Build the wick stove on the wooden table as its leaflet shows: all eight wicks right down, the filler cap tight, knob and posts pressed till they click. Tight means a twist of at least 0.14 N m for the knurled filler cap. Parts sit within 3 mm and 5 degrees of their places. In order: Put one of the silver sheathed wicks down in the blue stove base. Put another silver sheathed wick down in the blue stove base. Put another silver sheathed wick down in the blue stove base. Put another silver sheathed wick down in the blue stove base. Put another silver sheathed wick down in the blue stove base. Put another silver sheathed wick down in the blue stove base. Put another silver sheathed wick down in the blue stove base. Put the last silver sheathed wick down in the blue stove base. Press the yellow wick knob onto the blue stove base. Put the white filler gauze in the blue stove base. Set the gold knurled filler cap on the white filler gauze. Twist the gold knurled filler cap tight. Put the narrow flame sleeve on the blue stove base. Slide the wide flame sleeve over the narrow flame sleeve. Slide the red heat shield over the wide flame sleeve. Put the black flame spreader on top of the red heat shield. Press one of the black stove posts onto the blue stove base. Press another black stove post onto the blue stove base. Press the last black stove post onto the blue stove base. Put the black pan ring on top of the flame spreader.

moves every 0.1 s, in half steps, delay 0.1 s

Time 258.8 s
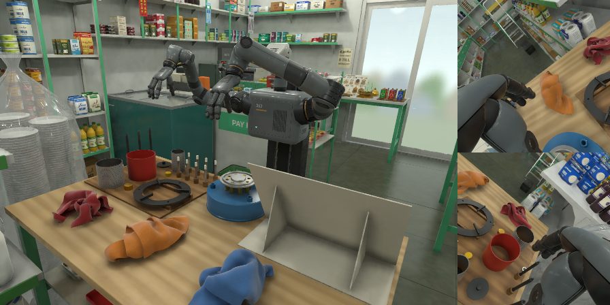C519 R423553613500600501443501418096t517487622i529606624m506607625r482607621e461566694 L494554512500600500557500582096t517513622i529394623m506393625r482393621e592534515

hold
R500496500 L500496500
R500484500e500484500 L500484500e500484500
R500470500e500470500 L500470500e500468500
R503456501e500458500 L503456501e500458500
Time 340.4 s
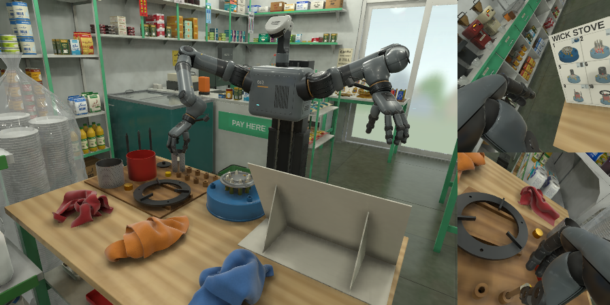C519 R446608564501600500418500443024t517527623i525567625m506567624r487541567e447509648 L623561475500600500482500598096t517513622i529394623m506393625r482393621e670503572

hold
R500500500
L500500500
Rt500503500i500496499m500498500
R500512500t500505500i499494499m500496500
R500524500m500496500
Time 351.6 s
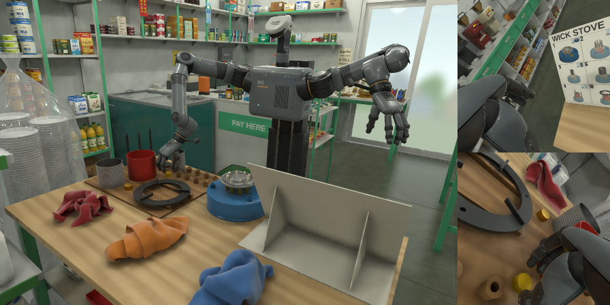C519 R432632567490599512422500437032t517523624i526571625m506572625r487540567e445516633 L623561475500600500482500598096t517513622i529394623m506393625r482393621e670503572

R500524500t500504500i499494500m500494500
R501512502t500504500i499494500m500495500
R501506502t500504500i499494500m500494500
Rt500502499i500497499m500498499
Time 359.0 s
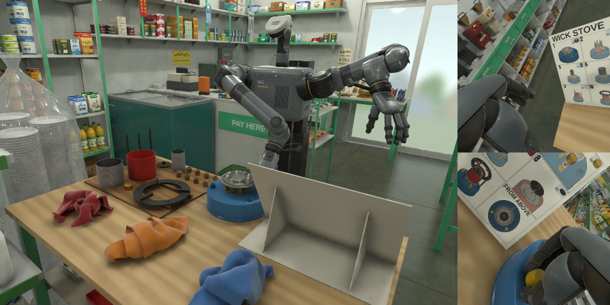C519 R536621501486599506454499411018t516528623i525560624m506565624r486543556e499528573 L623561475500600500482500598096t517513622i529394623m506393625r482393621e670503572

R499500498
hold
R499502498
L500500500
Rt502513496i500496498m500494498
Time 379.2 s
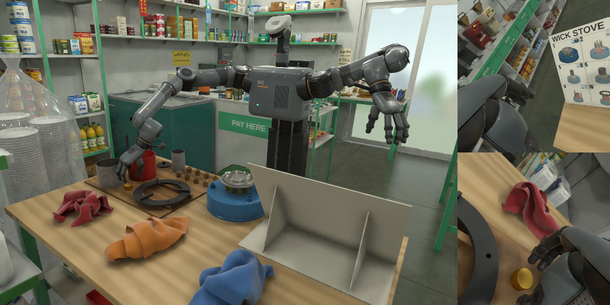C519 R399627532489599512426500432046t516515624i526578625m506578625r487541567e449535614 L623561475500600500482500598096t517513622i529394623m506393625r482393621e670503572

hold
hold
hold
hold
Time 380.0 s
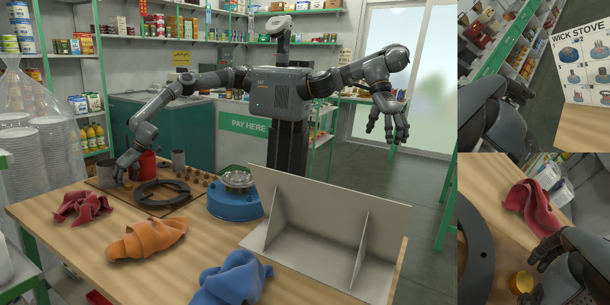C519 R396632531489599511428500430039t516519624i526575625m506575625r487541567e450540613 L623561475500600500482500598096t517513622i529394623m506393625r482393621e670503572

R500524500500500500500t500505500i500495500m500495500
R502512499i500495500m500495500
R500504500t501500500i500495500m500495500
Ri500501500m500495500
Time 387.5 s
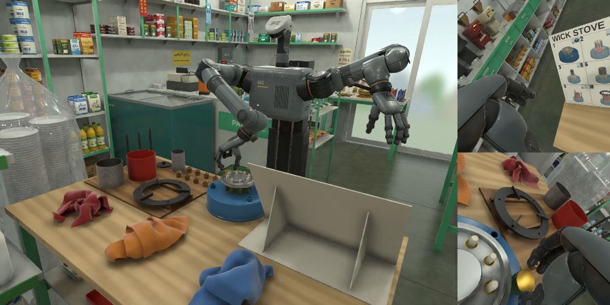C519 R502611527501600503401500512037t516520624i526573624m506573625r487541560e478522581 L623561475500600500482500598096t517513622i529394623m506393625r482393621e670503572

R500498500496500502500i500501500r500500504
Rr500500503
hold
R500500500500496500500t501503500i500498500m500497500
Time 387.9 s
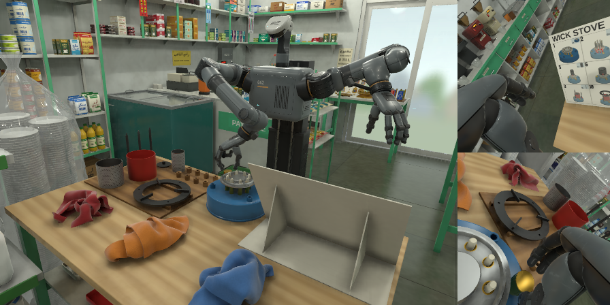C519 R502611527500600500401500512037t516520624i526574624m506573625r487540566e478521582 L623561475500600500482500598096t517513622i529394623m506393625r482393621e670503572

R500500500500470500500t501505500i500496500m500495500
R501500502500442500500t500505500m500495500
R499500503500430500500t500505500i500496500m500495500
R499498503500430500500t500504500i500496500m500495500
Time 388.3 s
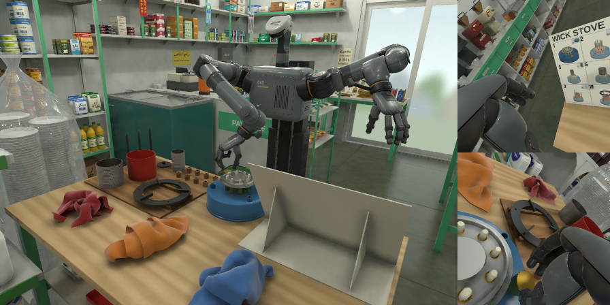C519 R502611527499600500402500482028t517524624i526570624m506568625r487540567e476518584 L623561475500600500482500598096t517513622i529394623m506393625r482393621e670503572

R501498502499430498500t500504500i500496500m500495500
R500500500501428497500t500504500i500496500m500495500
R498500501500430500500t500504500i500496500m500495500
R498500501500430500500t500504500i500496500m500495500
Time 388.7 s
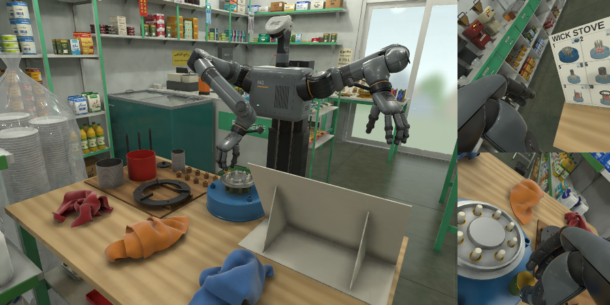C519 R502611527500600501425500433018t517529624i525565624m506562625r487540567e468512592 L623561475500600500482500598096t517513622i529394623m506393625r482393621e670503572

R501500502500430500500t500504500i500496500m500495500
R500498500499430498500t500504500i500496500m500497500
R498500501499430498500t500504500i500496500e476484538
R498500501501430497500t500504500i500496500
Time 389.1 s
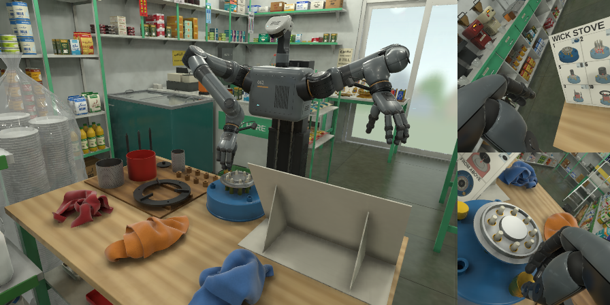C519 R502611527499600500470500404009t517534624i525561624m506557625r487540567e462509600 L623561475500600500482500598096t517513622i529394623m506393625r482393621e670503572

R498500501502440499500t500503499i500499500m500498499
R498500501501452497500t500501500i500499500m500499500e503482507
R500502500501458497500i500499500m500501500e511478499
R498508496499472498500m500501500e515488489
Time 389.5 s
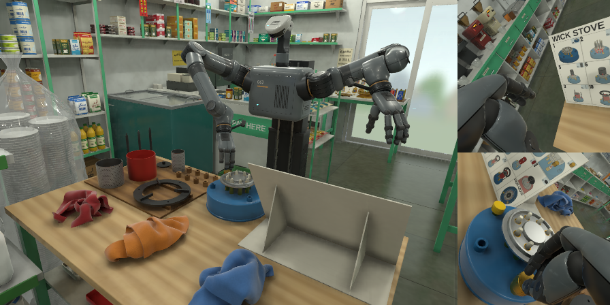C519 R502611528500600501514501401004t517537623i525558624m506556624r487540567e460505605 L623561475500600500482500598096t517513622i529394623m506393625r482393621e670503572

R498518496e513496485
R498518501500508500500e519492480
R499512503500526500500e510498489
R498512501500536500500
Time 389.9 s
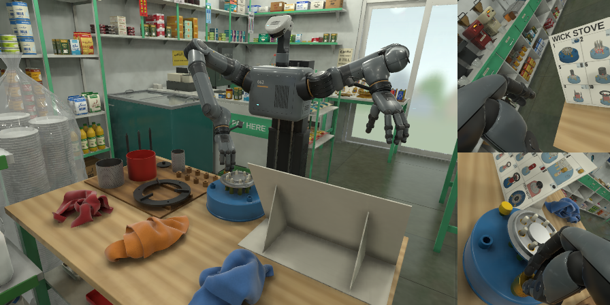C519 R502612527500600500518500402004t516537623i524557624m506557624r487540567e464502602 L623561475500600500482500598096t517513622i529394623m506393625r482393621e670503572

R497510499500538500500
R497510499502538499500
R497510499500538500500
R499510498501556502500t502500500
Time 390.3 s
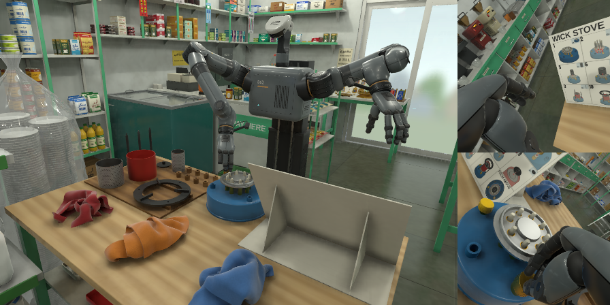C519 R502612527501600500490500400004t516536623i524557624m506557624r487540567e462505602 L623561475500600500482500598096t517513622i529394623m506393625r482393621e670503572

R501510497501586502500e527524454
R501510497500606500500t502500500e542526440
R499510498500612500500t502501500i500500501
R499510498501612502500
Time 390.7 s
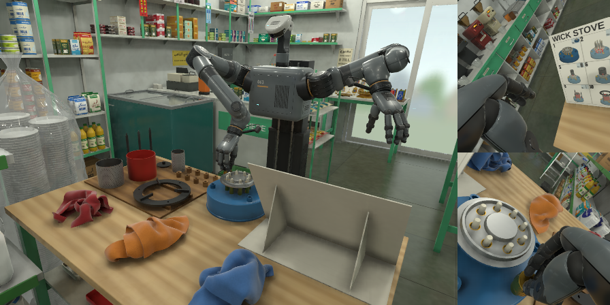C519 R502612527501600500432501427004t516536623i524557624m506557624r487540567e467509594 L623561475500600500482500598096t517513622i529394623m506393625r482393621e670503572

R500510500501612502500t503501500
R501510502501610502500
R499510503503612501500i500503501
R499510503503612501500i500504501
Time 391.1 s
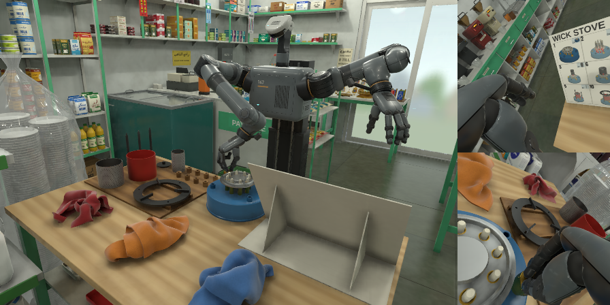C519 R502612526500600499400500502002t518537623i524554624m506557624r487540567e477518583 L624561475500600500482500598096t517513622i529394623m506393625r482393621e670503572

R499510503503610501500t500500501i500506501
R497510504503612501500
R498508505502612499500t499500500i501507502m500500501
R498508505502612499500t499500500i501508503
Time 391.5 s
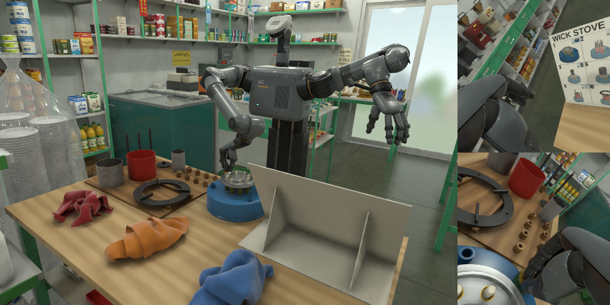C519 R502613526500600500434500575002t518537624i524554623m506556624r487540567e483531578 L623561475500600500482500598096t517513622i529394623m506393625r482393621e670503572

R499508503502612499500
R500508504502612499500t499501499i501508502m500501501
R498508505502610499500t499500499i501508502
R500508504502582499500i501509502
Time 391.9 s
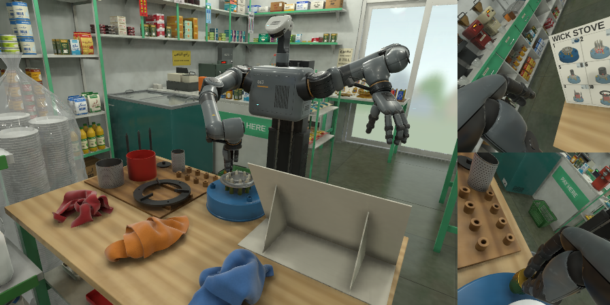C519 R501613526500600499512501599003t517536624i524555624m506556624r487540567e483541579 L623561475500600500482500598096t517513622i529394623m506393625r482393621e670503572

R500508504502538499500m500502501
Rt500501500
Ri501509503
Rm500503501
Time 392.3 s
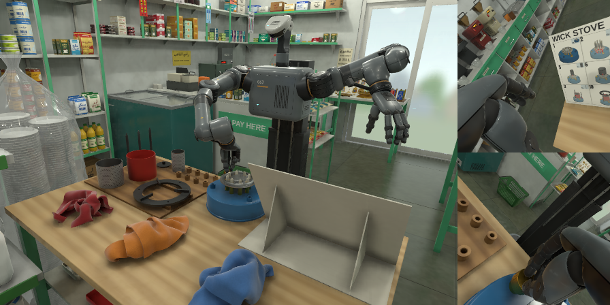C519 R501613526500600500538500593003t517536623i524556624m506556624r487540567e479544582 L623561475500600500482500598096t517513622i529394623m506393625r482393621e670503572

R500504504
R500496504
R502496504501472502500i501509502
R501498502500426500500i500503500m500499499
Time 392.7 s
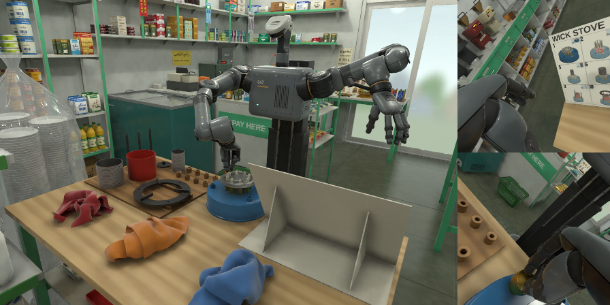C519 R501612526500600500535500594007t517537624i525563626m506558625r487540567e478544582 L623561475500600500482500598096t517513622i529394623m506393625r482393621e670503572

R503498501500400500500i500495498
R504498500501392502500i499493498
R503498501501390502500
R499498503500392500500
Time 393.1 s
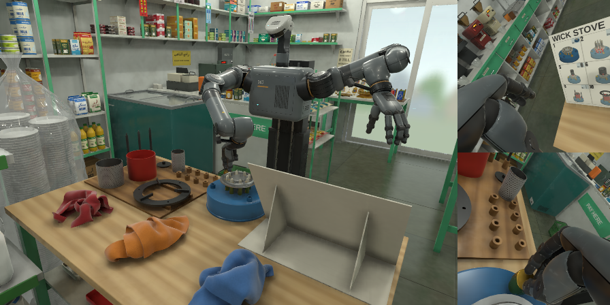C519 R502612526500600500461500592005t517537623i525559625m506557624r487540567e484537578 L623561475500600500482500598096t517513622i529394623m506393625r482393621e670503572

R499498503500392500500i500499500
R501500502500390500500
R503500501500392500500
R501498502500392500500
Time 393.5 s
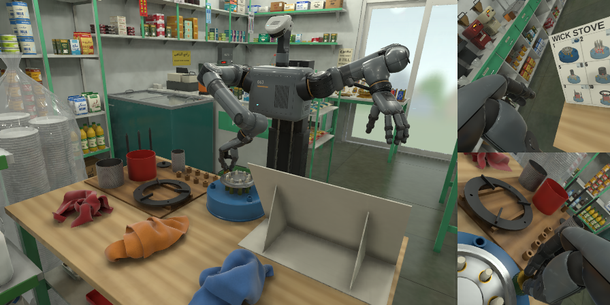C519 R502612526500600500405500533004t517537623i524557625m506557624r487540567e481526580 L623561475500600500482500598096t517513622i529394623m506393625r482393621e670503572

R501498502500392500500e467442533
R499500503500394500500
R499500503500392500500
R501498502499392498500
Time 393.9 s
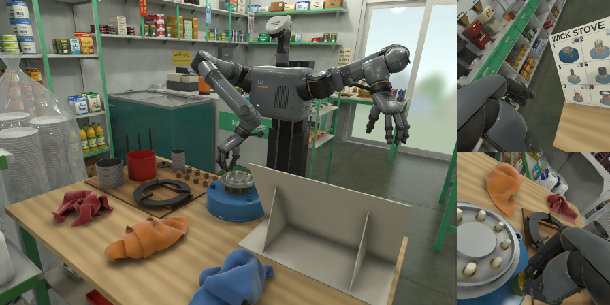C519 R502612527500600501412500452004t517537623i524557625m506557624r487540567e473514587 L623561475500600500482500598096t517513622i529394623m506393625r482393621e670503572

R499498503499394498500
R498500501499394498500
R498500501499410498500e470482545
R496500500499438498500
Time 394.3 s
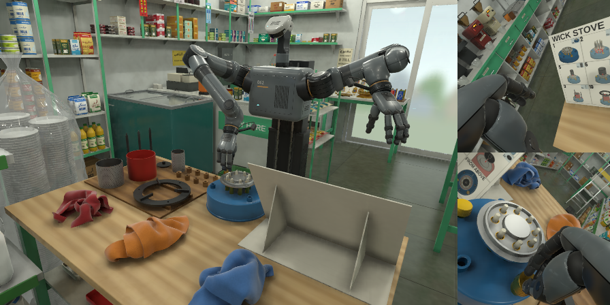C519 R502612527499600500475500403004t517537623i524557625m506557624r487540567e462508600 L623561475500600500482500598096t517513622i529394623m506393625r482393621e670503572

R497500499502456499500
R499502498502460499500e510476502
R500502500501458497500
R497504499499468498500e520478491
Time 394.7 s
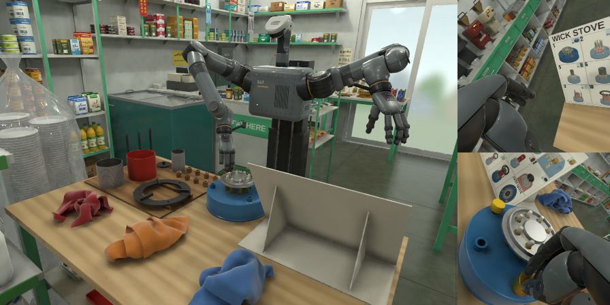C519 R502612527499600501512501401004t517537623i524557625m506557624r487540567e462504603 L623561475500600500482500598096t517513622i529394623m506393625r482393621e670503572

R496510497e519488484
R498516501502502499500e520492482
R499516503503518501500e515498484
R498516501503530501500e492518497
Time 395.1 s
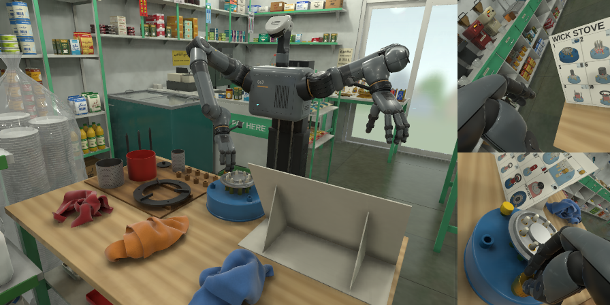C519 R502612527500600500520500402004t516537623i524557624m506557624r487540567e466499600 L623561476500600500482500598096t517513622i529394623m506393625r482393621e670503572

R497514499500534500500e478532504
R496514500500534500500e482534500
R497514499500534500500
R496514497500534500500t502500500
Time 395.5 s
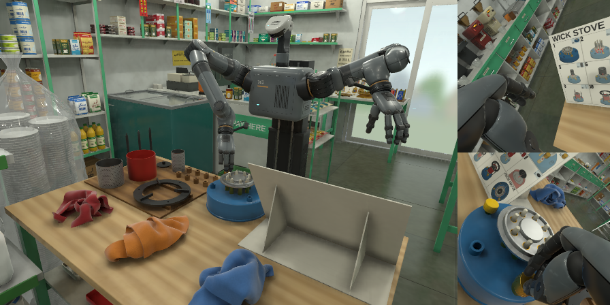C519 R502612527500600500496500400003t516537623i524556624m506557624r487540567e464502601 L623561476500600500482500598096t517513622i529394623m506393625r482393621e670503572

R497514499501550502500
R497514499501582502500t502500501i500502501
R499514498500606500500e538530444
R497514499500612500500
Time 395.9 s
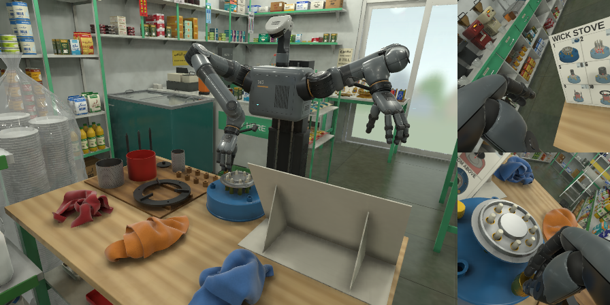C519 R502612527500600500450500413003t516537624i524556624m506557624r487540567e465507597 L623561476500600500482500598096t517513622i529394623m506393625r482393621e670503572

R497514499501612502500t502499500
R497514499501612502500
R498514501503612501500
R499514503503612501500
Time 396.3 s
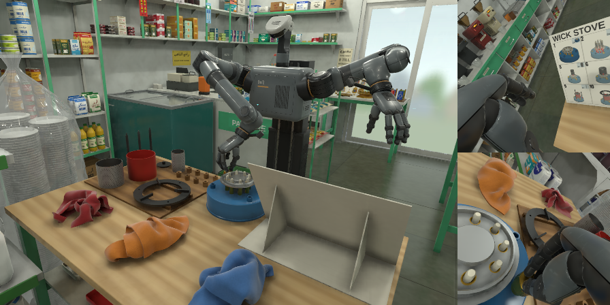C519 R502612526500600499402500479003t517537624i524556625m506557624r487540567e475514586 L624561475500600500482500598096t517513622i529394623m506393625r482393621e670503572

R499514503503612501500t501499500
R502514504503610501500i500503501
R502514504502610499500
R502514504502610499500
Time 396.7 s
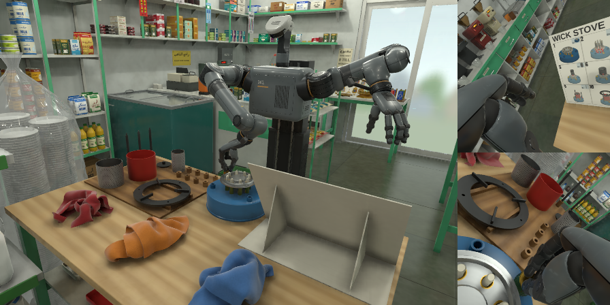C519 R501613526500600499419500558004t518536623i524556624m506557624r487540567e483526579 L623561475500600500482500598096t517513622i529394623m506393625r482393621e670503572

R501514506502612499500t499500500i500504501
R503512505502612499500i500505501
R503512505503612496500i501506502m500500501
R503512505501610497500t499501500
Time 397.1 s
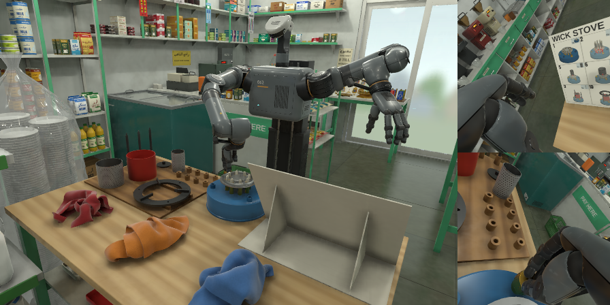C519 R501613526499600499489501599003t517536624i524555624m506557624r487540567e484538578 L623561475500600500482500598096t517513622i529394623m506393625r482393621e670503572

R503512505502586499500i500505502
R504512503504542498500t500505499i500502501m500500499r500500499
R504510503t501507498i500501500m500499499r500500497
Rt501506498m500499499
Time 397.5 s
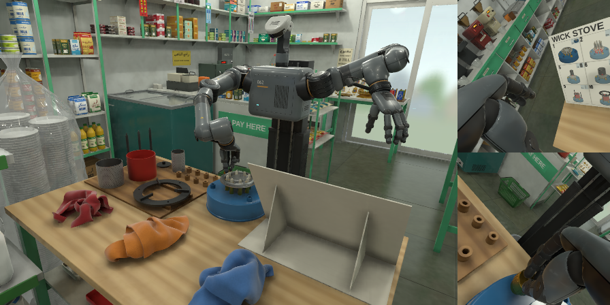C519 R501613526500600500538500593003t517536624i524554624m506556624r487540566e479543581 L623561475500600500482500598096t517513622i529394623m506393625r482393621e670503572

Rt501505498m500500501r500500497
R504506505t500504499i500501501r500500497
R504498505t500506498m500499500r500500497
R504496505502476499500r500500497
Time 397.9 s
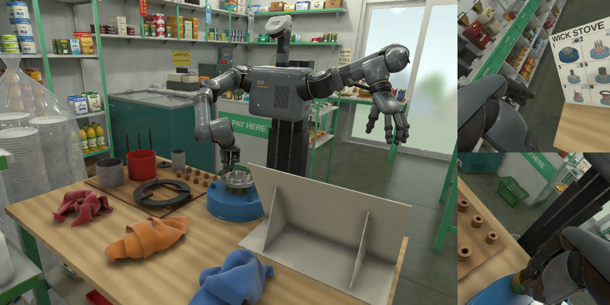C519 R501613526500600500537500593002t517536623i524554624m506555624r487541562e479543581 L623561475500600500482500598096t517513622i529394623m506393625r482393621e670503572

R504496503500432500500t500507498i500499499r500501498
R503498501500400500500t500496501i500502500m500502501r500500506
R501500502500396500500r500500506
R501500502501434502500
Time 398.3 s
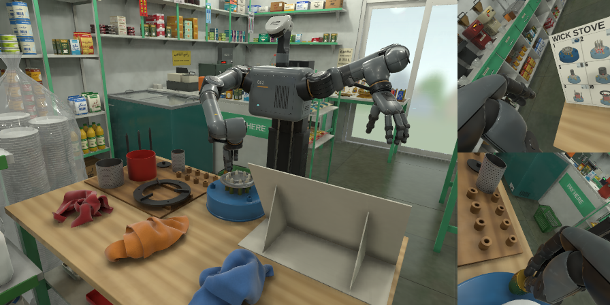C519 R502613526500600500484500599000t517540622i524556624m506556624r487540563e483540579 L623561475500600500482500598096t517513622i529394623m506393625r482393621e670503572

R498498501501478502500r500500502
hold
hold
R500500500500500500500
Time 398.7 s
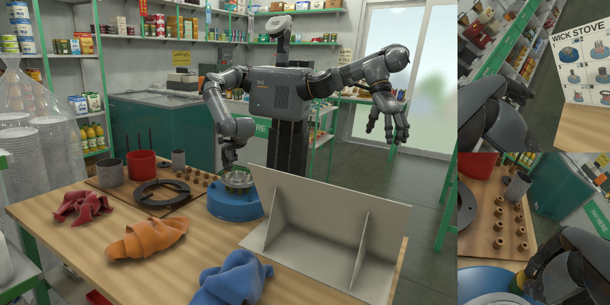C519 R501612526500600500465500594003t517537623i524557624m506557625r487540567e484536578 L623561475500600500482500598096t517513622i529394623m506393625r482393621e670503572

hold
hold
R498496501500494500500
R496490500500482500500
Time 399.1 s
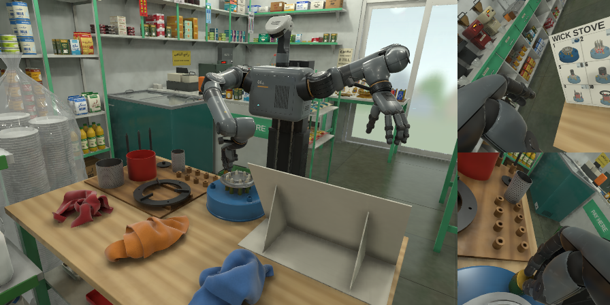C519 R501612526500600500464500593003t517537623i524557624m506557625r487540567e484536578 L623561475500600500482500598096t517513622i529394623m506393625r482393621e670503572

R496492497500452500500
R499496498500416500500
R501498502500396500500
R501498502500392500500
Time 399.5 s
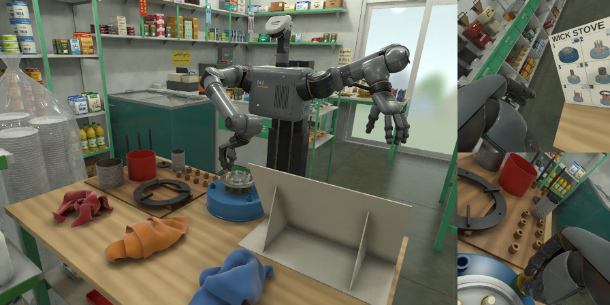C519 R501611526500600500426500567004t517537623i524557624m506557625r487540567e483531578 L623561475500600500482500598096t517513622i529394623m506393625r482393621e670503572

R501500502500392500500
R501500502500392500500
R499500503499392498500
R501498502499392498500
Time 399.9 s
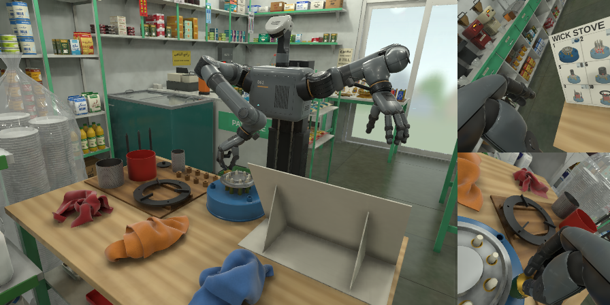C519 R501611526500600500401500489004t517537623i524557624m506557625r487540567e477519583 L623561475500600500482500598096t517513622i529394623m506393625r482393621e670503572

R501498502500392500500
R499500503500392500500
R499500503499394498500e450470563
R499500503499394498500
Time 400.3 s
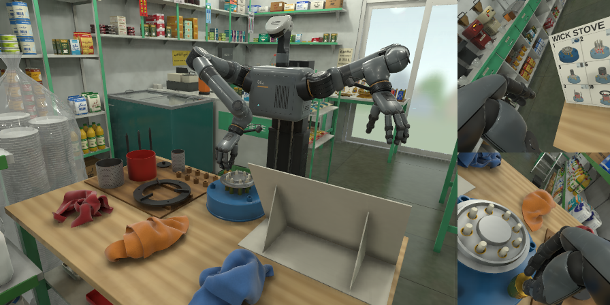C519 R501611527499600501441500419004t517537623i524557624m506557625r487540567e467510594 L623561475500600500482500598096t517513622i529394623m506393625r482393621e670503572

R498500501499412498500
R497500499499440498500
R497500499501456497500
R498502501502462499500e510476502
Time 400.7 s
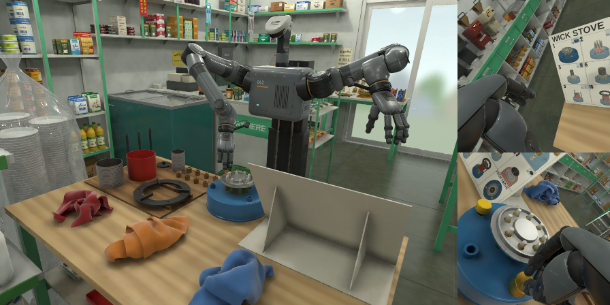C519 R501611527499600500497500400004t517537623i524557624m506557625r487540567e460506604 L623561475500600500482500598096t517513622i529394623m506393625r482393621e670503572

R498502501502462499500
R499502498499468498500e511486495
R496510497499484498500e511494490
R498516501502500499500e519492480
